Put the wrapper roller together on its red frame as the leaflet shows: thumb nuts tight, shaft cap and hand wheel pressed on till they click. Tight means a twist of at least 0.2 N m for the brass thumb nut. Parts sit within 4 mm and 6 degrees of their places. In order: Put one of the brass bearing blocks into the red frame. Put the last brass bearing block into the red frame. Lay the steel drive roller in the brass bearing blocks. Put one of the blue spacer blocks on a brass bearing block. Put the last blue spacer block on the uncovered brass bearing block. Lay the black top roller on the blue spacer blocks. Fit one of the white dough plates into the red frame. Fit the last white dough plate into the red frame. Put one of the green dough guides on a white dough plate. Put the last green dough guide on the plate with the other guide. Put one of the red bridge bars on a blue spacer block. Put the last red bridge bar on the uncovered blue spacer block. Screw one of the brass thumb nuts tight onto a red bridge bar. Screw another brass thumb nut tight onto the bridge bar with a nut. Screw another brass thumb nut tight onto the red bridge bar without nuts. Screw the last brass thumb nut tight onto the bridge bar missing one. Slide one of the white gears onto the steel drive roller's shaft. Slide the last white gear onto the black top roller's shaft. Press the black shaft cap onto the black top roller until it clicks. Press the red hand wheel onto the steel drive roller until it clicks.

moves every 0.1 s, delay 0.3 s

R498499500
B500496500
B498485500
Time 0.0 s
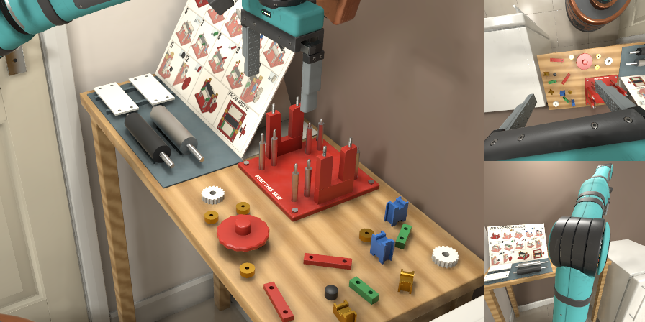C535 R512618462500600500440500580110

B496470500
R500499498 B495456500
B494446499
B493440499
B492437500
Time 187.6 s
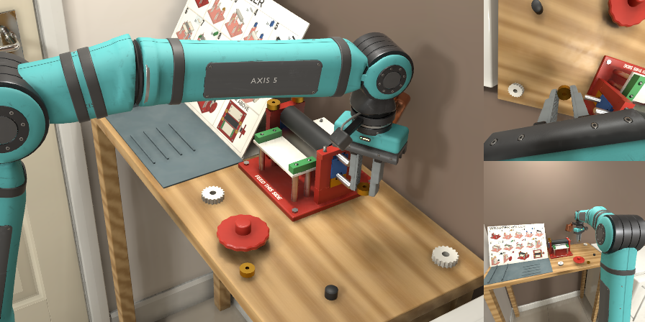C535 R549680497500600500413500550023

R470484537
R480504524
R490513512
hold
R497504501
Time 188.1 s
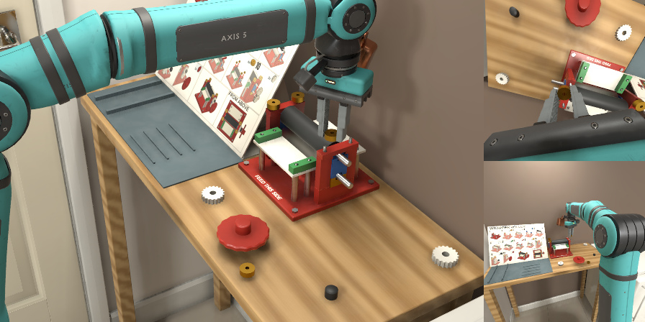C535 R536669513500600499413500550023

hold
hold
hold
hold
hold
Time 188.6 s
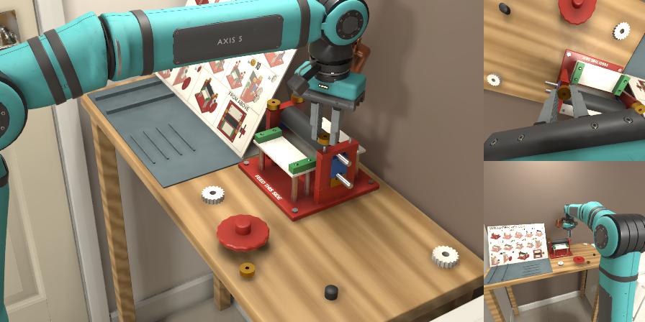C535 R535672514500600500413500550023

R499501500
R500503500
R500505500
R500505500
R499506499
R498505499
R499498500
hold
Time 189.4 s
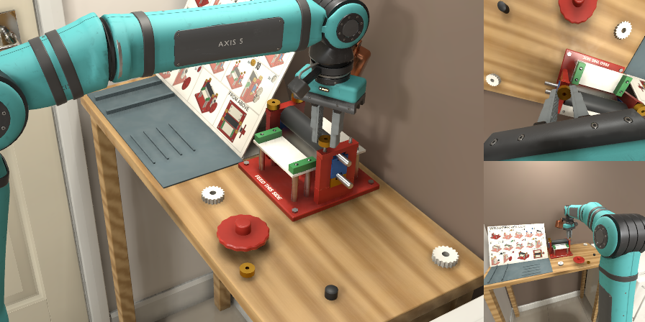C535 R536673514500600500413500550023

hold
hold
hold
hold
R498500499
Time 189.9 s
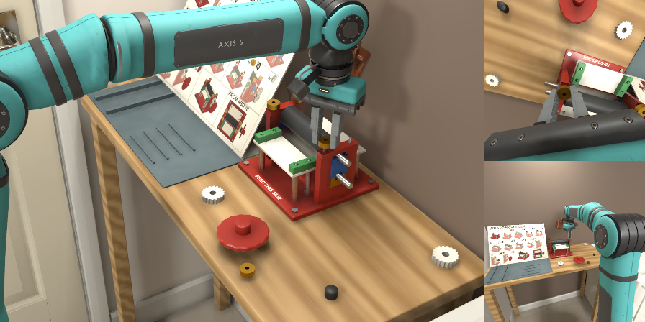C535 R536673514500600500413500550023

R498501498
R498501498
R497500499
R497500501
hold
R498499502
R499499502
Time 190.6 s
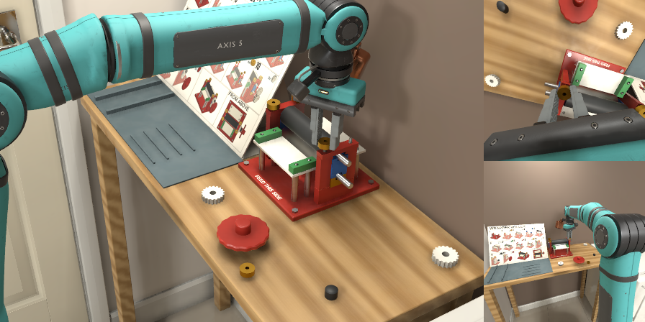C535 R536674513500600500413500550023

R500499502
R501499501
R501499500
R501499499
R500499498
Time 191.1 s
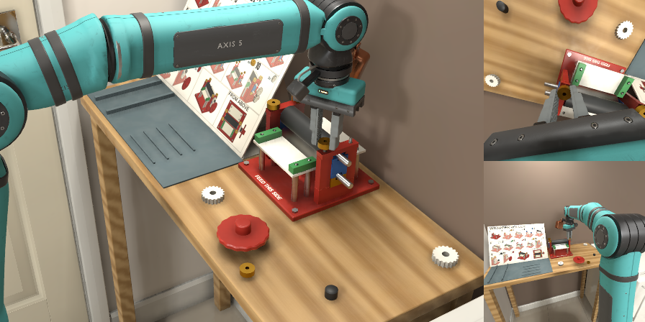C535 R536674514500600500413500550023

R499498498
R498498499
R498498500
hold
hold
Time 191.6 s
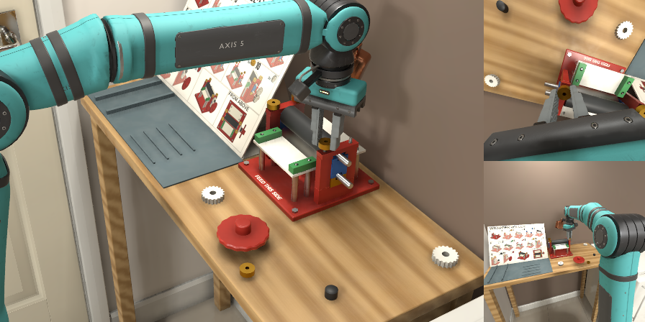C535 R536674513500600500413500550023

R499500501
R499502500
hold
hold
R499500500
R499499500
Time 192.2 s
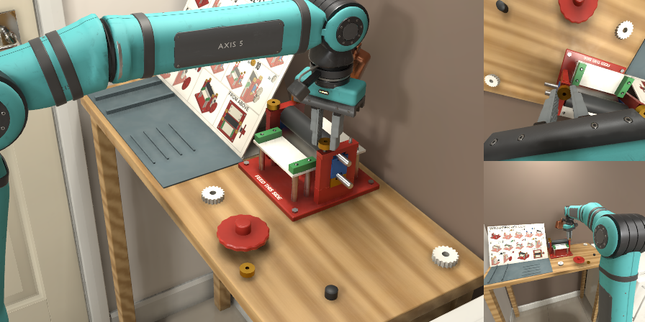C535 R536675514500600500413500550023

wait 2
R499499500500500500510
R499499500500500500503
R500499502
R502499505
R502499509
R502499513
R495499505
R487498488
R485498478
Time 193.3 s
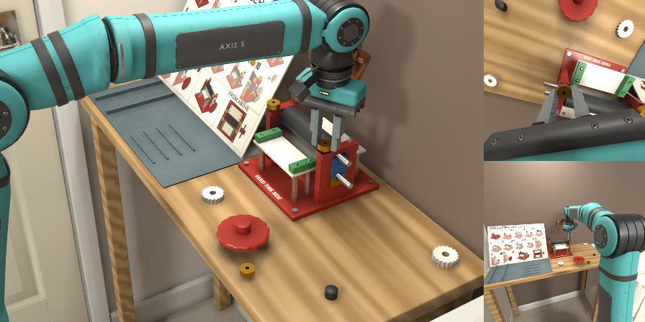C535 R537675515500600500413500550026

R491498477
R502498492
R514499513
R515500524
R507500523
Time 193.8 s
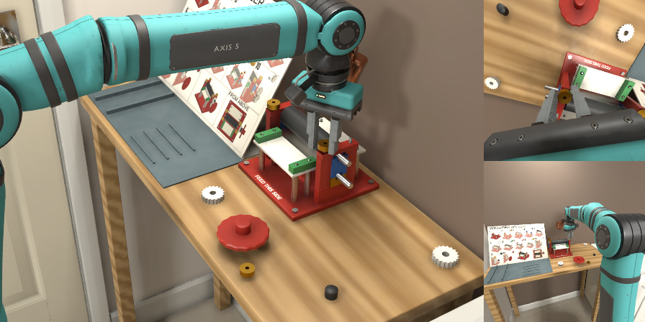C535 R534675511500600500413500550026

R495500507
R483499486
R483498475
R490498476
R502498492
